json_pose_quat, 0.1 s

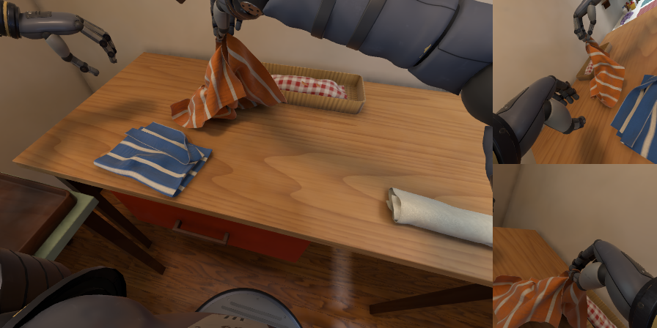R 605 210 1095, 35 31 -89, 77 45 46, 0, tips 14 42 122, 19 55 126, 3 58 126, -13 50 122, -27 52 109. L 514 477 1038, 27 -28 -92, -65 66 -39, 36, tips 15 -21 124, 21 -73 125, 4 -72 125, -13 -73 121, -28 -75 109. Base. Head 15 52. Camera 123 20 1287, 60 16 -79, 26 -97 0
{"right": {"position": [0.605, 0.210, 1.095], "rotation": [0.080, 0.474, 0.847, 0.226], "gripper": 0.000, "thumb": [0.014, 0.042, 0.122], "index": [0.019, 0.055, 0.126], "middle": [0.003, 0.058, 0.126], "ring": [-0.013, 0.050, 0.122], "little": [-0.027, 0.052, 0.109]}, "left": {"position": [0.514, 0.477, 1.038], "rotation": [0.074, -0.372, 0.907, -0.183], "gripper": 0.036, "thumb": [0.015, -0.021, 0.124], "index": [0.021, -0.073, 0.125], "middle": [0.004, -0.072, 0.125], "ring": [-0.013, -0.073, 0.121], "little": [-0.028, -0.075, 0.109]}, "base": [0.000, 0.000, 0.000], "head": [0.261, 0.907]}

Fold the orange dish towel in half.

{"right": {"position": [0.607, 0.194, 1.121], "rotation": [0.085, 0.480, 0.841, 0.234], "thumb": [0.019, 0.064, 0.112], "index": [0.019, 0.040, 0.119], "middle": [0.004, 0.048, 0.122]}, "left": {"position": [0.513, 0.471, 1.041], "rotation": [0.076, -0.367, 0.907, -0.192], "gripper": 0.037, "thumb": [0.015, -0.020, 0.124], "middle": [0.004, -0.073, 0.125]}}
